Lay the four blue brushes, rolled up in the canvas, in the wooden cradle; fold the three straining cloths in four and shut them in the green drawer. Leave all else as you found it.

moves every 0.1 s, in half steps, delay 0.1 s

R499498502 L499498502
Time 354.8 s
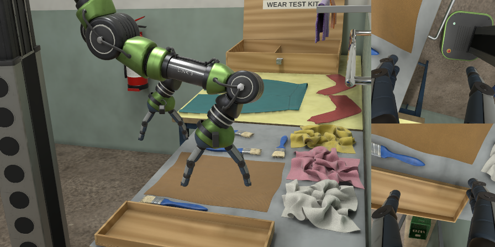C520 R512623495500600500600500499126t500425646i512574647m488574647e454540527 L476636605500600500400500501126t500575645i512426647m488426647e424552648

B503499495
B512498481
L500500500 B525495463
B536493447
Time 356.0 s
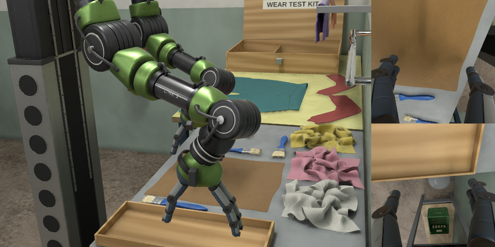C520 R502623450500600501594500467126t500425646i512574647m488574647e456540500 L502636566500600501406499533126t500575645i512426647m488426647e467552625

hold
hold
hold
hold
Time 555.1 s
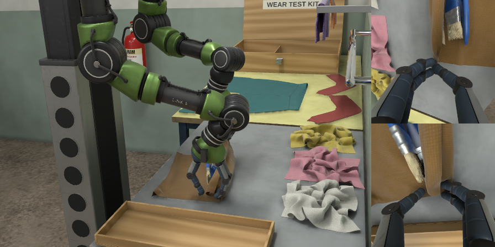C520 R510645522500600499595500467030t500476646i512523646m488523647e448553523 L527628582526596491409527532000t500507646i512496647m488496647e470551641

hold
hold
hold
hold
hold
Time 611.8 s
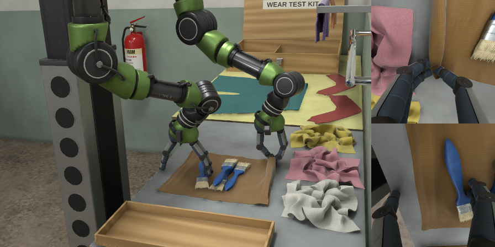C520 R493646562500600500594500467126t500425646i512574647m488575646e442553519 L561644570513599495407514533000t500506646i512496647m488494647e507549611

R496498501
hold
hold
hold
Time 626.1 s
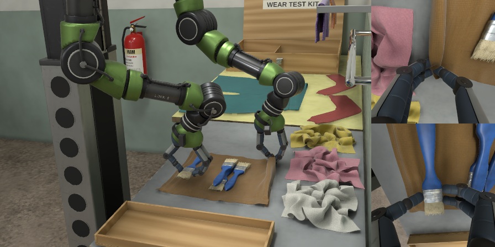C520 R496642545499600500593501463030t500475629i512523630m488523630e436552520 L561644570513599495407514533000t500506646i512496647m488494647e507549611

hold
hold
R506498500
R514496497500502500500
R525494493
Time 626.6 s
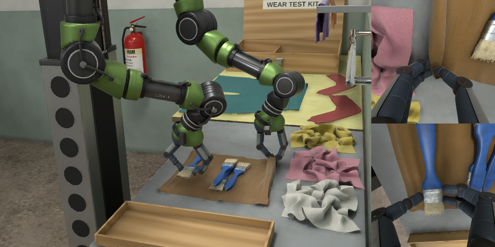C520 R496642545499600500593501463030t500475629i512523630m488523630e436552520 L561644570513599495407514533000t500506646i512496647m488494647e507549611

R533494493
R539492491
R543492489500502500500
R543492489
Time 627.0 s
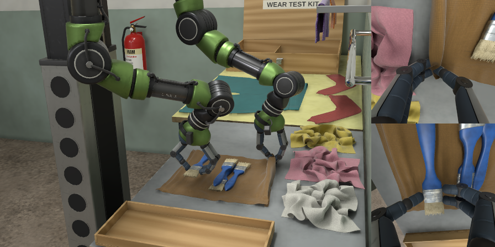C520 R502641544499600501593502462030t500475629i512523630m488523630e440553521 L561644570513599495407514533000t500506646i512496647m488494647e507549611

R543492489498502501500
R543494489499502503500
R545494491
R543498489
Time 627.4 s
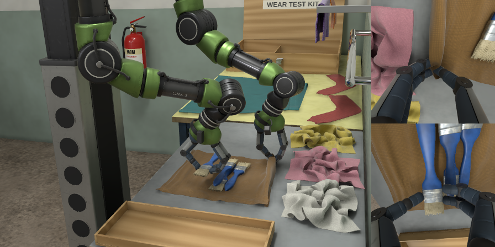C520 R509640542498600500592502461030t500475629i512523630m488523630e446553522 L561644570513599495407514533000t500506646i512496647m488494647e507549611

R545500489501502502500
R543504489
R543504489501502502500
R543504489501502502500
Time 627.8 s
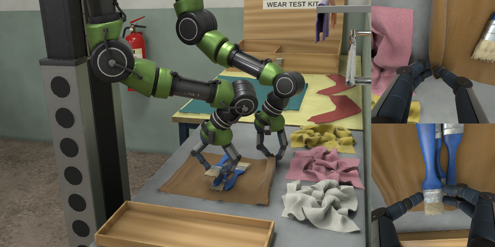C520 R516640540497600501592503460030t500475629i512523630m488523630e453553524 L561644570513599495407514533000t500506646i512496647m488494647e507549611

R543504489
R539506491501500504500
R535508492502500506500
R523510494503500509500
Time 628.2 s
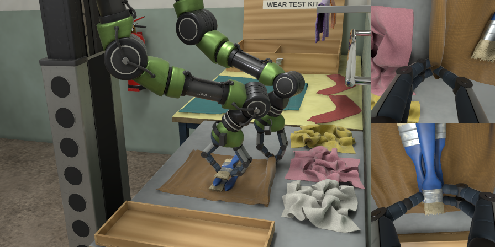C520 R523641539495600501591505460030t500475629i512523630m488523630e462552524 L561644570513599495407514533000t500506646i512496647m488494647e507549611

R511510496503500509500
R504508499503500508500
hold
R498500501
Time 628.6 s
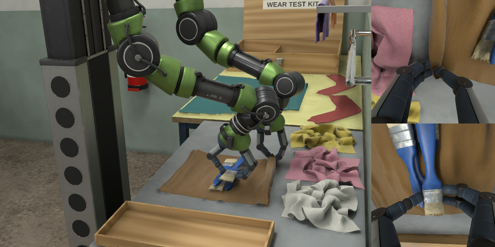C520 R525643538490599503591510460030t500475629i512523630m488523630e469551524 L561644570513599495407514533000t500506646i512496647m488494647e507549611

hold
hold
R498500501
R498502501501500502500
R498504501
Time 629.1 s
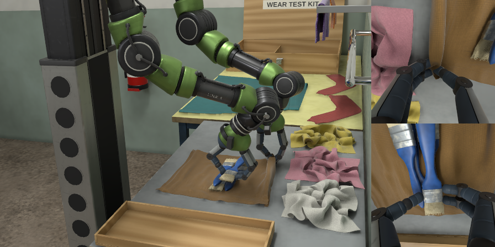C520 R525643538490599503591511460030t500475629i512523630m488523630e470550524 L561644570513599495407514533000t500506646i512496647m488494647e507549611

R498506501499500504500
R496508501499500504500
R496510501499500504500
R496508501499500504500
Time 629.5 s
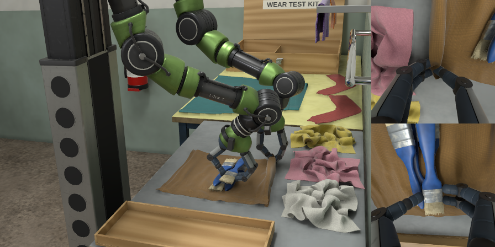C520 R525644538488599503591513460030t500475629i512523630m488523630e472550524 L561644570513599495407514533000t500506646i512496647m488494647e507549611

R498508501499498504500
R499506503
hold
R496504501501500502500
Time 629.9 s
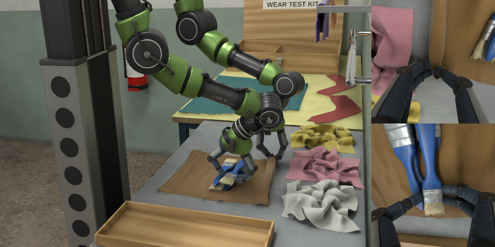C520 R525646538485599503591515460030t500475629i512523630m488523630e474549525 L561644570513599495407514533000t500506646i512496647m488494647e507549611

hold
hold
R498500501
hold
hold
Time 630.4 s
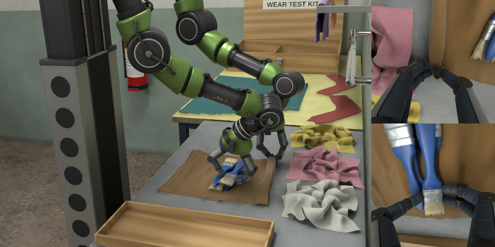C520 R525646538484599503590516460030t500476629i512523630m488523631e475549525 L561644570513599495407514533000t500506646i512496647m488494647e507549611

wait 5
R500498500m500498499
Rt500501500i500499500m500499500
Rt500499500i500501500m500501500
R502498499t500498500i500503500m500502500
Rt500496500i500504500m500504500
hold
Rt500498500
